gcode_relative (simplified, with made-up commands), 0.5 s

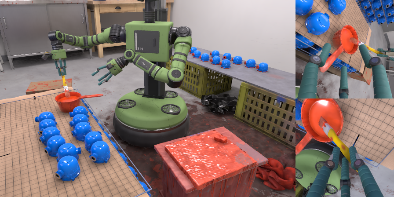R 294 -506 360, 19 16 -97, 17 -98 -12, 22. L 364 -226 372, 37 -75 -54, 24 -49 84, 61. Camera 1415 344 807, -87 -23 -43, -25 97 0

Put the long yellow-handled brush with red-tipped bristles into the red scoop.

T1 G91 G1 X14.6 Y11.4 Z-46.3 A0.7 B-0.9 C0.1 S0.0
